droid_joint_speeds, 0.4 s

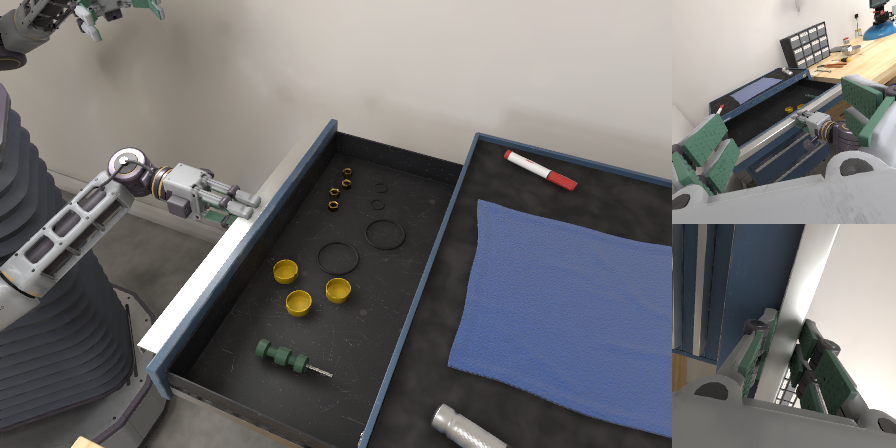R joints -2 8 -25 114 -72 -73 159, 572 -270 65, 73 -67 -9, 7 -6 100, 25. L joints 16 43 -11 133 -81 49 -35, 467 56 297, 28 -96 -8, -96 -28 -6, 112. Torso joints 319. Camera 483 -885 684, 27 63 -73, 93 -38 2

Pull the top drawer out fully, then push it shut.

[0.33, 0.16, 0.31, -0.35, 0.37, 0.28, -0.01, 1.00, -0.01, 0.00, 0.01, 0.01, 0.00, 0.00, 0.00, 0.00, 0.001]
